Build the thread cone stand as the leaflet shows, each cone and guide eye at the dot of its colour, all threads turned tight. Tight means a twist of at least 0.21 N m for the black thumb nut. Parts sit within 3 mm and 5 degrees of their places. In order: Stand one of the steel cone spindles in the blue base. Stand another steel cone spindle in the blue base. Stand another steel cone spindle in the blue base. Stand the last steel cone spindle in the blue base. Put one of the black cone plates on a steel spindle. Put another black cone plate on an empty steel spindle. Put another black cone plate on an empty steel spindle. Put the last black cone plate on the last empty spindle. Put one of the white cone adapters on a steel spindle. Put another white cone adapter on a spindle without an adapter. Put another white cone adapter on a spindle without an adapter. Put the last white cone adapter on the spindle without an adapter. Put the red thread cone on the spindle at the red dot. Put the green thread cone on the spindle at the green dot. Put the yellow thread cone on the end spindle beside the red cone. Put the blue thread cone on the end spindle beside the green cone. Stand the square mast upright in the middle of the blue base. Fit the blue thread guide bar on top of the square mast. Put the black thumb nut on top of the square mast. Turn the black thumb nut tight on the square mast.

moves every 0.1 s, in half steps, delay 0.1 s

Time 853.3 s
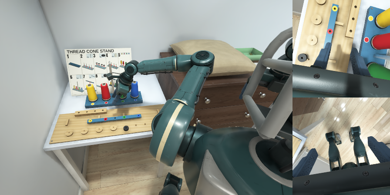C542 R615587352500600500587500450110e672545305 L465635391456589492482500598042e558562383

L505578460503500482500
L504560476501500488500
L501536492502500494500
L500516498
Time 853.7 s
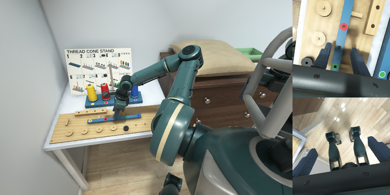C542 R615587352500600500587500450110e672545305 L466649385466594493482501598042e550560386

hold
hold
L500514500
L500528500
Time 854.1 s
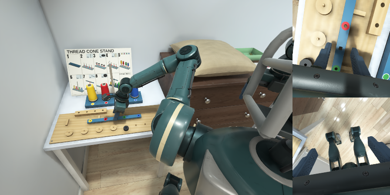C542 R615587352500600500587500450110e672545305 L466651384467594494482500598042e549561387

L498536500
L498532500
L500520500
hold
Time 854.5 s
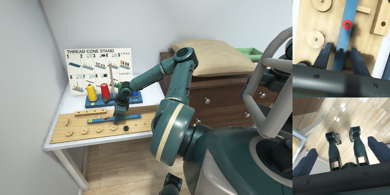C542 R615587352500600500587500450110e672545305 L466657384467594493482500598042e547564388

hold
L500500500500500500460
L500500500500500500460
L500500500500500500460
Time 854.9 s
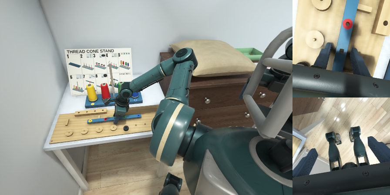C542 R615587352500600500587500450110e672545305 L466658384467594493482500598037e547564389

L500500500500500500467
hold
hold
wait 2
L500476502
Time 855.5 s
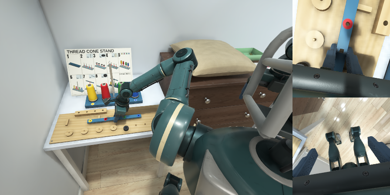C542 R615587352500600500587500450110e672545305 L466658384467594494482500598022e547564389

L500452506
L499424520
L499408536
L498400552
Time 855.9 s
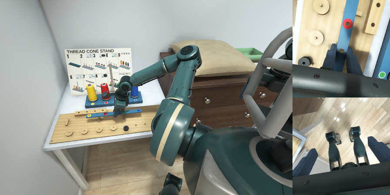C542 R615587352500600500587500450110e672545305 L466646387467594494482500598022e550561386

L498402558
L498404560
L498402560
L498402562e491476493
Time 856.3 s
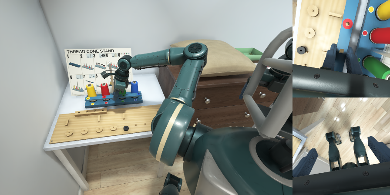C542 R615587352500600500587500450110e672545305 L465626399467594493482500598022e554557383

L498402562e484476495
L498404560e478478498
L498404560e472478500
L498406560
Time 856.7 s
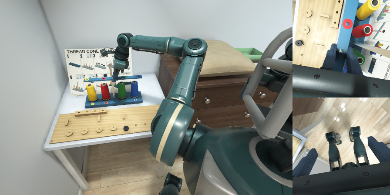C542 R615587352500600500587500450110e672546305 L465605412467594493482501598022e551552382

L498414556
L497442544
L498472530
L499492514
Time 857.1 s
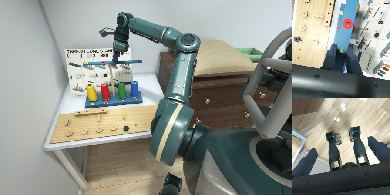C542 R615587352500600500587500450110e672545305 L464590423467594493482501598022e544549383

hold
hold
hold
hold
L487502513
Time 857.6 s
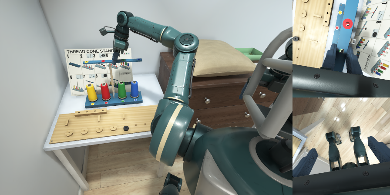C542 R615587352500600500587500450110e672545305 L464590424467594494482500598022e542549383

L472502524
L466506528
L470510524
L483518515
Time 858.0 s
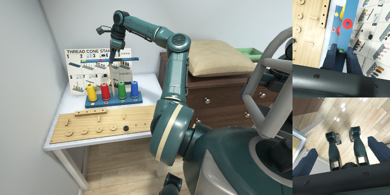C542 R615587353500600500587500450110e672545305 L459590428467594493482501598022e536550385

L494522504
L500514500
hold
L500500500
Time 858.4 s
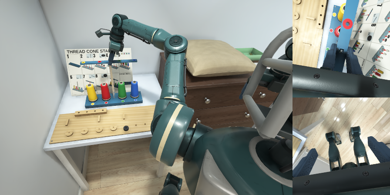C542 R615587352500600500587500450110e672545305 L457594429467594494482500598022e534552387

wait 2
L500504500
L500508500
L500510500
L500508500
L500508500
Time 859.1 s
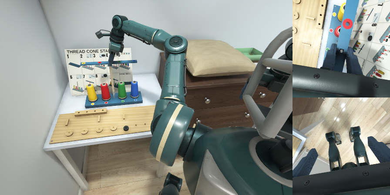C542 R615587353500600500587500450110e672545305 L457595429467594494482500598022e534553387

L502508500
L502506500500504500500
L500502500500508500500
L500500500500506500500
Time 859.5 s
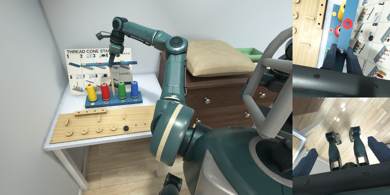C542 R615587353500600500587500450110e672545305 L457597429467594494483500598022e535553387

hold
hold
L500500500500500500516
hold
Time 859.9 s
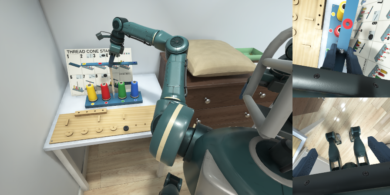C542 R615587352500600500587500450110e672545305 L457597429466594495485500599022e535553387

hold
hold
L500490500
L500470500
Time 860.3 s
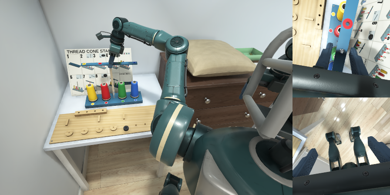C542 R615587352500600500587500450110e672545305 L457597429466594495485500599038e535553387

L500444496
L503420488500498498500
L512438469502492496500e502462478
L524492442503484492500
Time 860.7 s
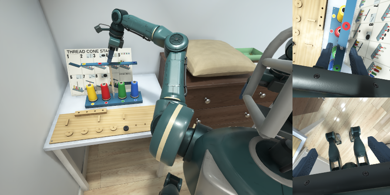C542 R615587353500600500587500450110e672545305 L458586429467594495485500599038e533549385

L531546428505480488509
L531572428505480488500
L529582432503482490500
L529582434503482490500
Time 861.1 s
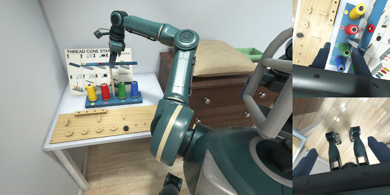C542 R615587352500600500587500450110e672545305 L463591415475597495473498596047e542546381

L529582432503482490500
L527582432503482490500e528506492
L527584434503482490500
L529582434503482490500
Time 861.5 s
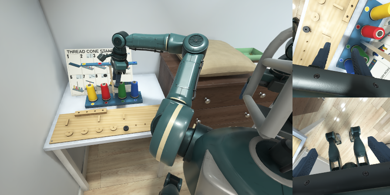C542 R615587352500600500587500450110e672545305 L470609401482598495460498592047e550548380

L529582432503482490500
L529582434505482490500
L529582434505482488500
L527582434503482488500
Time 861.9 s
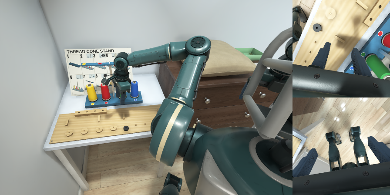C542 R615587352500600500587500450110e672545305 L476626387490599496448498586047e553550380

L527580434503484490500e475502512
L528578436503484490500
L523568450503486492500
L512556469502492496500
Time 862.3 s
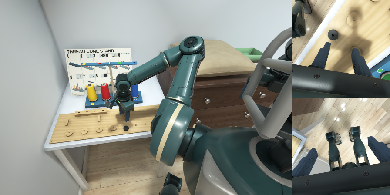C542 R615587352500600500587500450110e672546305 L483645372499600499437500578047e546551383

L505536486502496498500
L504516496
hold
hold
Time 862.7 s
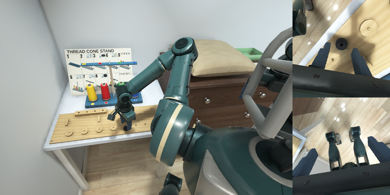C542 R615587352500600500587500450110e672546305 L484651369500600500435500576047e543553385

hold
L498514500
L498528500
L498532500
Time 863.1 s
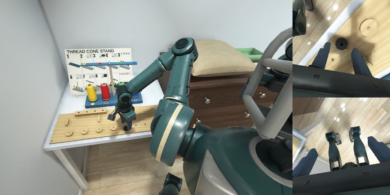C542 R615587352500600500587500450110e672546305 L484652369500600500435500576047e543554386

L500528500
L500518500
hold
L500500500
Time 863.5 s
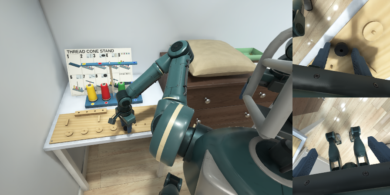C542 R615587352500600500587500450110e672546305 L484658369500600500435500576047e541557388

L500500498498500500476
L500500500
hold
hold
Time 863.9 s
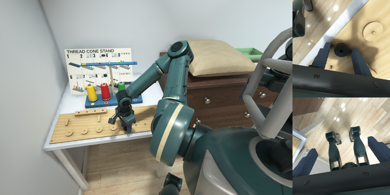C542 R615587352500600500587500450110e672546305 L484658369500600499435501576047e541558388

hold
hold
hold
hold
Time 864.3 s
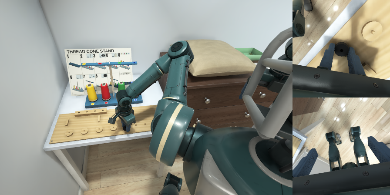C542 R615587353500600500587500450110e672546305 L483658370500600499435500576028e541558388

L502500498500500500491
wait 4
L502478498
L500454504500496498500
L492430523500486500500
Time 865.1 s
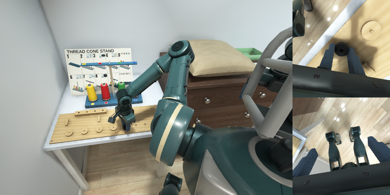C542 R615587353500600500587500450110e672546305 L483655370500600499435501576028e541557387

L481422543500474500500
L476422558500466500500
L474426560500462500500
L472428562500460500500
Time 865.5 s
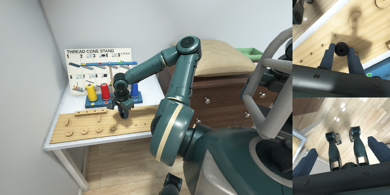C542 R615587352500600500587500450110e672546305 L480639379500600499421501561028e547551383

L472430564500460500500
L472430564500460500500
L474430564500460500500
L474430562500460500504e476494506
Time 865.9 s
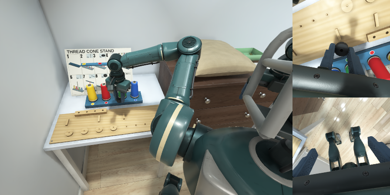C542 R615587352500600500587500450110e672546305 L474624392500600499407501537027e546551383

L472430562500460500500
L472430562500460500500
L474430564500460500500
L474430564502460500500
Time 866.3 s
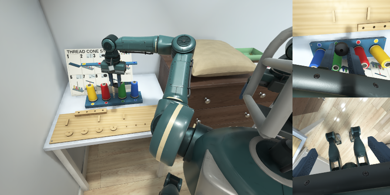C542 R615587352500600500587500450110e672545305 L468609405501600498400501508028e541551385

L472430564502460500500
L472430564502460500500
L474432562500460500500
L474434562500462500500
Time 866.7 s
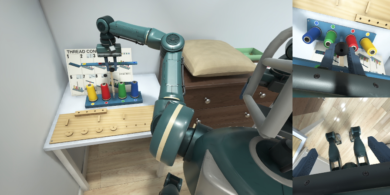C542 R615587352500600500587500450110e672545305 L462595419501600499402501480028e530550386

L476442558502464500500
L483476543502474500500
L490508527502484500500
L497516512
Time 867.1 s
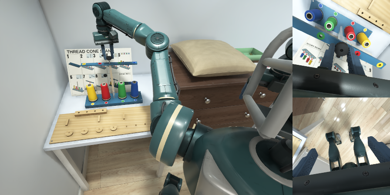C542 R615587352500600500587500450110e672545305 L458586429501600499409501458028e516550386

hold
hold
hold
L498502502
L498504504
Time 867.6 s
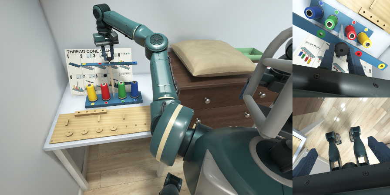C542 R615587352500600500587500450110e672545305 L458588430501600499410501457028e515551387

L500508504
L500510504500500502500
L500510502
L500508500
